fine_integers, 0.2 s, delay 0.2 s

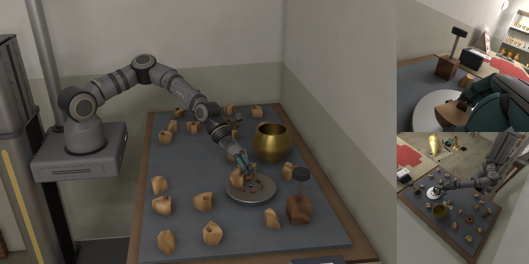R 589 -231 68, 47 -16 -87, 6 -98 21, 31, tips 13 16 104, 18 60 105, 3 59 105. Base. Camera 426 -1177 694, 2 89 -46, 100 -5 -5
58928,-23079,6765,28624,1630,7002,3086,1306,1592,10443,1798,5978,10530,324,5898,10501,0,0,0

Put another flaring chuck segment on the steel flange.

58919,-23069,5682,28619,1627,7005,1589,1384,2762,10165,1766,5189,10352,331,5628,10434,-2,8,2
